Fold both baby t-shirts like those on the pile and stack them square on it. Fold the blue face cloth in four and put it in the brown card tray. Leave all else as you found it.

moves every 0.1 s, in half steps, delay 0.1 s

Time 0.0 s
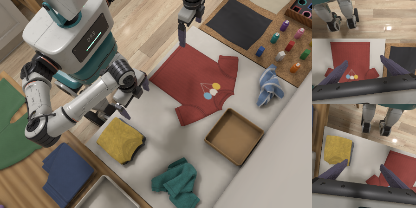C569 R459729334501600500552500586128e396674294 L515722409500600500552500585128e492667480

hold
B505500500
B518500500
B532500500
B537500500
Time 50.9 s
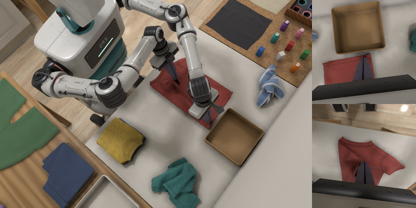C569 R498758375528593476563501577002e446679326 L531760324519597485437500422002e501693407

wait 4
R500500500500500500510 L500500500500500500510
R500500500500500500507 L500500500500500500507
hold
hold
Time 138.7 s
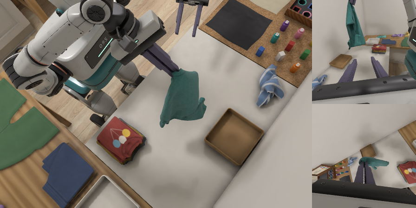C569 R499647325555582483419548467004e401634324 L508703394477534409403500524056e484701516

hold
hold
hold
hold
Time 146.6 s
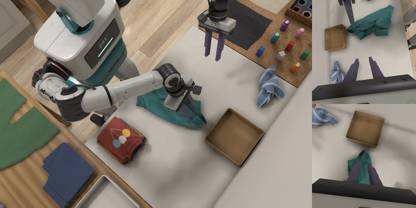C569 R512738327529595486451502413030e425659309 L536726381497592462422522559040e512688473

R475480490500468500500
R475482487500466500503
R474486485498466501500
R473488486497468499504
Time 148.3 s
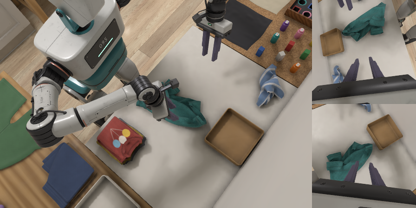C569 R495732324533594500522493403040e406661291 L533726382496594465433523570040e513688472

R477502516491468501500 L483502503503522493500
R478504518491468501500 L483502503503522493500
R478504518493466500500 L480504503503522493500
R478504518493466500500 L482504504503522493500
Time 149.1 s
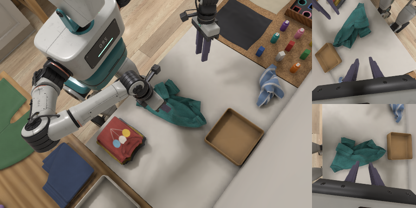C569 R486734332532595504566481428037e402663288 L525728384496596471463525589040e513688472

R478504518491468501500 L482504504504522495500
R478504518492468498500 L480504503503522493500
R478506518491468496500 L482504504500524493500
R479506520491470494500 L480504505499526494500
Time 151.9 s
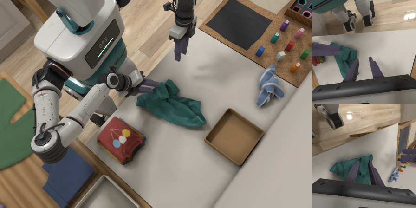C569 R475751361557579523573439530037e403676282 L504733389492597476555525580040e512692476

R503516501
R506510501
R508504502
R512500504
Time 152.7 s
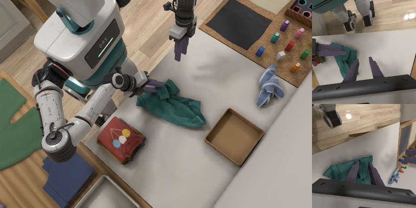C569 R479755363557579523573438530037e408678284 L504733389492597476555525580040e512692476

hold
hold
hold
R499502498500498500491
R499504498500500500483
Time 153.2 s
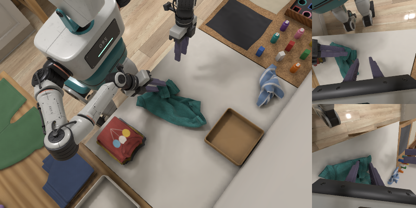C569 R481755364557579523573438530037e410678284 L504733389492597476555525580040e512692476

R497504499
R497504499500500500476
R496504498
R494506499500500500484
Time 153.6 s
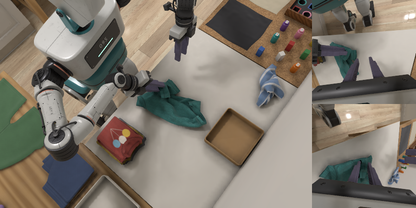C569 R480756363557579523573438531027e410679284 L504733389492597476555525580040e512692476

R493506497
R495506496
R496504498
hold
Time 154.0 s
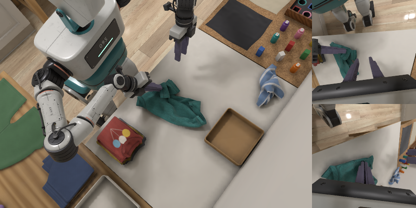C569 R479757363557579523573438531002e409680283 L504733389492597476555525580040e512692476

hold
hold
hold
R491484494497494507500 L486516485505504497500
R483468484492490514500 L472534473511506495500
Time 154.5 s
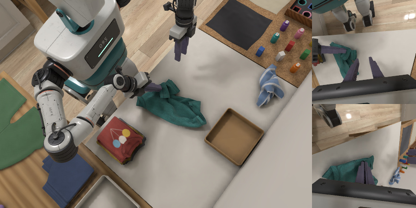C569 R479757363556579523573439531002e409680283 L504734388492597476555524580040e512692476

R477462479491490515500 L466540467515506493500
R477466474489488516500 L468540468515506493500
R475470466488484515500 L468542468515506493500
R471474461488480515500e464484494 L468544468517504494500
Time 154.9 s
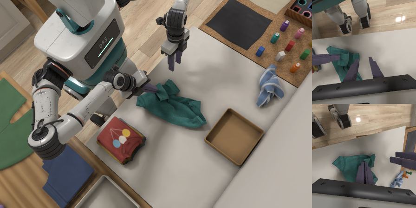C569 R474749357545587522576450542002e403671284 L496743381496599487560513579040e515691463

R467478454485476514500e461492491 L468544468517504494500
R469482453487476513500e466500491 L470542471515504493500
R480490472492486510500e481502493 L482526483510504496500
R492496491 L494508494
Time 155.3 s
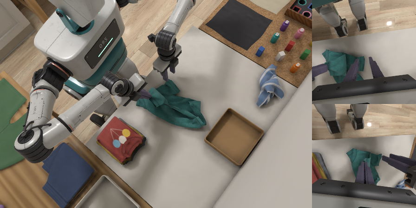C569 R467745348533592520572462558002e394669282 L490752375500600500563500577040e516692446

L500500500
hold
hold
hold
hold
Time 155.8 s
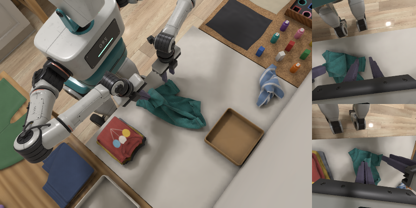C569 R467745348532593519572463559002e393669282 L489752374500600501564500577040e515692444

hold
R500500500500498500500
hold
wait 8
L503520493
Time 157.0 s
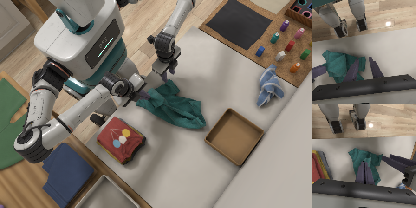C569 R467745348532593519572463559002e393670282 L490752374500600500564500577040e515692444

L503538486
L503540486
L502532492
L502524496
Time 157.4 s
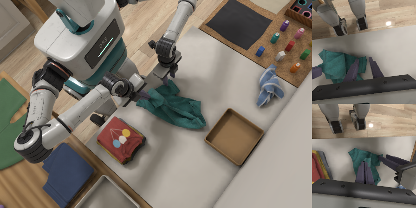C569 R467745348532593519572463559002e393670282 L490758372500600501564500577040e516695442

L502518499e500502500
L500514500
L500508500
L500506500
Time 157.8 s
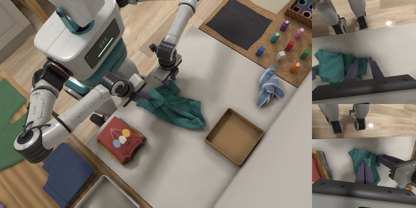C569 R467745348532593519572463559002e393670282 L490762372500600500564500577040e516696442

hold
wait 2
L500506500500498500492
hold
hold
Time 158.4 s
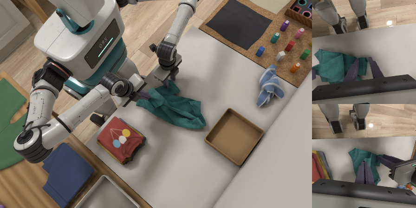C569 R467745348532593519572463559002e393670282 L490763372500600499563501578039e516696443

hold
L499506503
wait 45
L501506502502500499490
L500506500
hold
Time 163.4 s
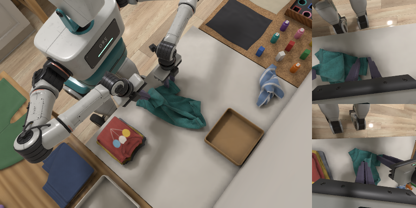C569 R467744348532593519572463559002e393670282 L490763371500600499563501578031e516696443

hold
hold
hold
L499506503502500499491
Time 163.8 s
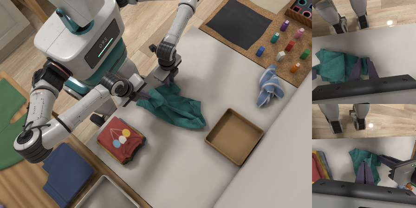C569 R467744348532593519572463559002e393670282 L490763371500600499563501578022e516696442

hold
L499506503502500499494
L498506501503500501494
hold
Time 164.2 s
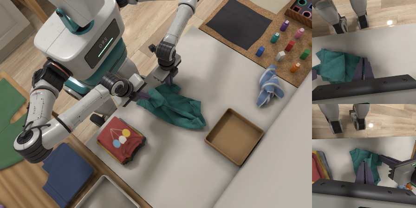C569 R467744348532593519572463559002e393670282 L490762371500600499563501578005e516696442

L500506500
hold
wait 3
R502492499498496501500 L506494510
R502482496495492503500 L514482519
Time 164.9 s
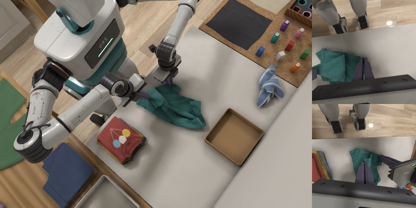C569 R467744348532593519572463559002e393670282 L490762371500600500563500578005e516696442

R501480494496490505500 L521476522
R498484497496490505500 L521476522
R498488497496490505500 L521480522
R500492496496488505500 L522484524500502500500
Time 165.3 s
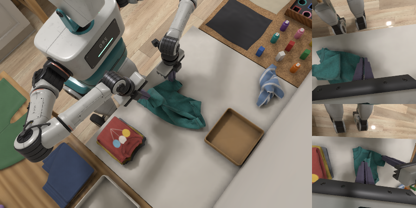C569 R467741347528594519568467565002e394669282 L494758375500600500563500578004e516695447

R499496494496490505500 L523488526500504500500
R497500492495492503500 L523492526502508499500
R499502491495492503500 L525494525502510499500
R499504491495490503500 L525494525500508500500
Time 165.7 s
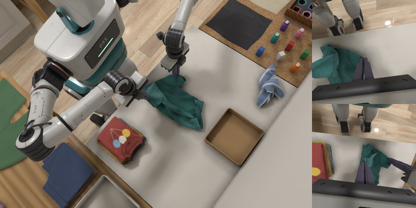C569 R467740345524596518564471571002e396668283 L499755381500600500566500575004e516694454

R499504491495490503500 L526494526500508500500
R498506489496490505500 L526496526500510500500
R498506489496492505500 L527496525500508500500
R498506489495492503500 L527498525500508500500
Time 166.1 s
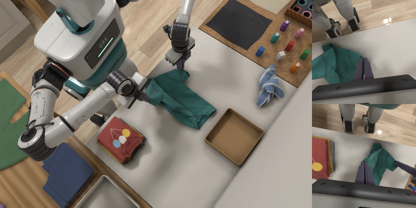C569 R466740343520597516560475576002e397669283 L504754386500600500571500571004e516694460

R497506488495490503500 L526498526502510499495
R496508486495490503500 L524498527502510499500
R496512486494492506500 L523500526500508500500
R497516488493490507500e510498505 L523504526500506500500e497498530
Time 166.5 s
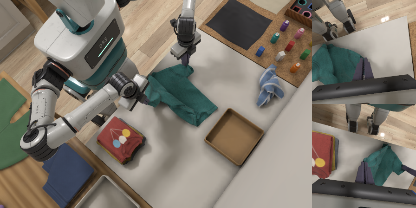C569 R466742341516598514555479581002e398670283 L510753392500600500576500565004e515695467

R496522486493488507500e512498504 L525506525500506500500
R495526484493490504500 L523506526500508500500
R495532484493490504500 L522510524500508500500
R495532484494490506500 L519512523500508500500
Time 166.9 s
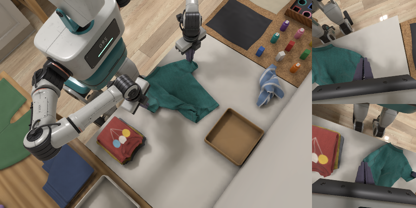C569 R465747337511599510549486586002e400670283 L515754398500600500579500561003e514695473

R498520489496494505500 L511506514
hold
L500500500
hold
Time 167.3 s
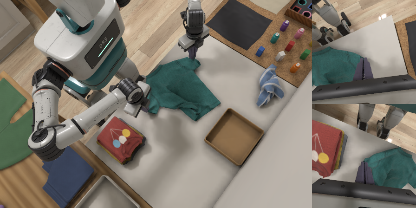C569 R464751335507599507545490589002e402672283 L518756401500600500581500559003e513697476

hold
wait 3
R494510499497496502500 L506502510
R490522495494494506500 L512506519
R490526495493492507500 L513510520
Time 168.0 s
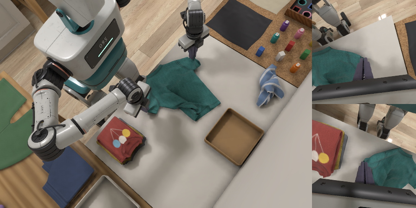C569 R464752335507600507545491589002e402672283 L518756402500600500581500559003e513697476

R492524495491492505500 L511510517
R492524495493494504500 L509512515502504499500
R492522495498494504500 L506512513500506500500
R493520497498494504500 L504514510500508500500
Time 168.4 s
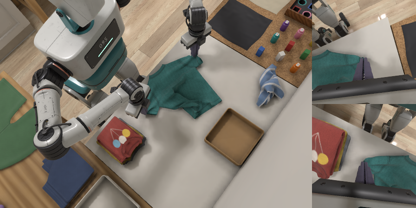C569 R462757334502600501540498592002e406673284 L521758406500600500582500558003e511698480

R495518496497494502500 L504512507
R496512498 L503508505500504500500
R499504498498498501500
R500500500e502494503
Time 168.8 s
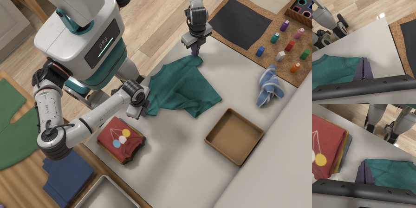C569 R461761333500600500536500593002e407675284 L522761408500600500584500554003e511699482

Re499494503
hold
R500500500500500500520 L500500500500500500519
R499498498
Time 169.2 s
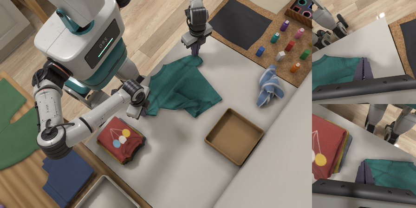C569 R461761333500600500536500593002e407674285 L521761408500600500584500554003e511699482

R498498497 L504500502
R494498490 L510498508
R492498484 L516498514
R492498479 L519498512
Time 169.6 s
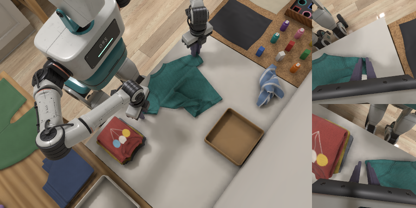C569 R460761332500600500536500593022e406674284 L522761408500600500584500554022e510699482

R494494478500502500509 L520494509500498500509
R505474485500512500500 L518472503500488500500
R516450492500524500509 L515450493502476499509
R522436498500530500500e501466516 L514436489502470499500
